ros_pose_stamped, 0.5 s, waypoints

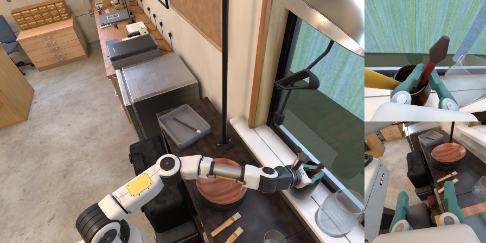R 322 -55 248, 10 89 -45, 99 -9 6, 72. L 777 79 294, 96 -12 -25, -16 -97 -16, 2. Camera 299 -168 987, 15 69 -70, 93 -34 -13
right_pose: {position: {x: 0.3221, y: -0.0548, z: 0.2481}, orientation: {x: -0.618, y: -0.586, z: -0.402, w: 0.336}}
right_gripper: {position: 0.0720}
left_pose: {position: {x: 0.7771, y: 0.0795, z: 0.2944}, orientation: {x: -0.781, y: 0.113, z: -0.614, w: 0.014}}
left_gripper: {position: 0.0019}

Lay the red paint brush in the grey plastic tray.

right_pose: {position: {x: 0.3223, y: -0.0549, z: 0.2481}, orientation: {x: -0.618, y: -0.587, z: -0.402, w: 0.336}}
left_pose: {position: {x: 0.7775, y: 0.0767, z: 0.3031}, orientation: {x: -0.781, y: 0.112, z: -0.614, w: 0.016}}
left_gripper: {position: 0.0400}
